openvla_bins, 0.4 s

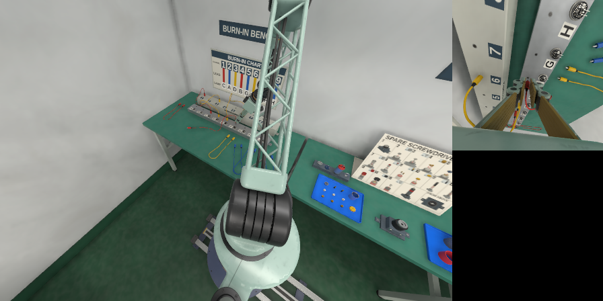R 96 -241 1178, -41 39 82, -45 70 -56, 12. Base. Camera 1648, 0 -63 -78

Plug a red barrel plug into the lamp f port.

129 133 134 132 126 130 0 128 128 128
